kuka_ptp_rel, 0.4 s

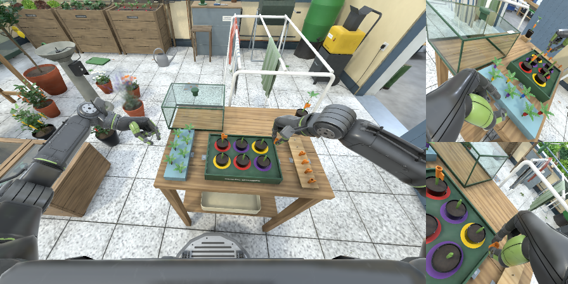R joints 48 64 -51 123 53 -68 38, 460 -237 104, 3 1 -100, 96 28 3, 0, tips 15 36 124, 16 56 126, 6 44 64, -10 42 57, -21 40 52. L joints 42 46 -34 71 114 -83 -5, 474 226 89, -55 -65 -53, -81 57 14, 10, tips 15 -29 124, 16 -64 125, 6 -43 75, -10 -40 66, -21 -39 60. Torso joints 427. Base. Head 0 52. Camera 98 0 549, 62 0 -78, 0 -100 0

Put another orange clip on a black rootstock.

R: PTP_REL {A1 4.27, A2 -14.68, A3 -3.69, A4 5.58, A5 -8.34, A6 -15.59, A7 11.42}
R: SET_middle({middle_x 0.1, middle_y 1.1, middle_z -1.2})
R: SET_ring({ring_x -1.0, ring_y 0.7, ring_z -0.4})
R: SET_little({little_x -0.3, little_y 0.8, little_z -0.9})
L: GRIP(10.2)
